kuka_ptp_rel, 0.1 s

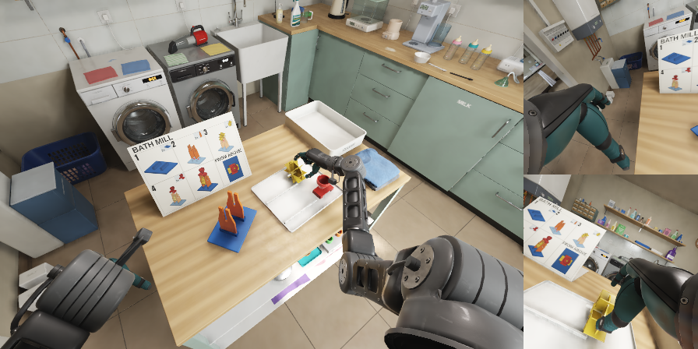R joints 7 14 68 82 58 -63 -59, 401 -703 122, 50 -1 -87, 82 -32 47, 47, tips 15 4 125, 15 89 125, 6 43 74, -10 40 66. L joints 80 19 -82 104 45 -92 96, 527 -45 327, 1 -15 -99, -98 -20 2, 96, tips 15 12 123, 21 -106 124, 4 -106 125, -13 -107 122. Torso joints 580. Base. Camera 201 -66 822, 34 -56 -76, -85 -53 0

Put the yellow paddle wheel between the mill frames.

R: PTP_REL {A1 0.14, A2 0.03, A3 -0.09, A4 -0.64, A5 0.12, A6 0.36, A7 -0.48}
R: GRIP(42.4)
R: SET_thumb({thumb_x -0.1, thumb_y 3.6, thumb_z 0.4})
R: SET_index({index_x 0.0, index_y -7.2, index_z 1.0})
